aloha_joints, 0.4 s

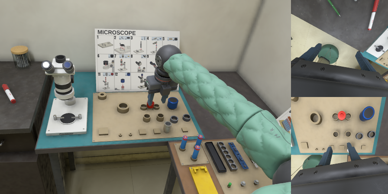R joints 96 60 -93 94 90 -81 9, 851 -428 133, 18 7 -98, 43 -90 1, 48. L joints 91 53 -72 116 -81 107 -86, 671 237 255, 0 0 -100, 50 -87 0, 110. Torso joints 553. Camera 117 -381 680, 81 0 -59, 7 -99 10
[1.590, 0.924, -1.249, 2.029, -1.417, 1.861, -1.494, 1.00, 1.667, 1.050, -1.618, 1.649, 1.574, -1.406, 0.160, 0.43, 0.553]

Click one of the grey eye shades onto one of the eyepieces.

[1.585, 0.926, -1.251, 2.033, -1.421, 1.856, -1.494, 1.00, 1.613, 0.984, -1.659, 1.412, 1.594, -1.470, -0.062, 0.43, 0.557]
